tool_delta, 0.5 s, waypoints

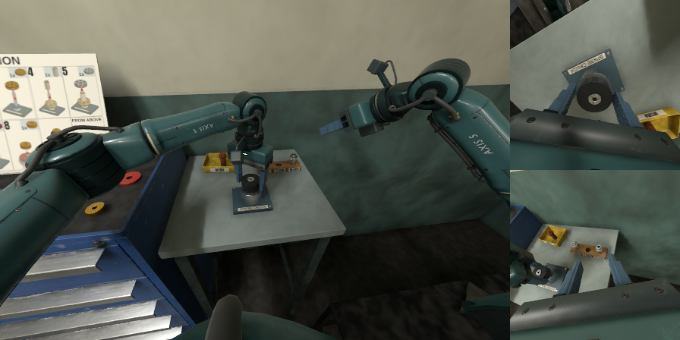R 207 185 438, -41 63 66, 85 0 52, 46. L -13 321 375, 0 100 -1, -87 0 50, 67. Base. Head -7 37. Camera 396, 0 60 80, 100 0 0

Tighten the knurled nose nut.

R500500500 L500499501500501382500 B500500500
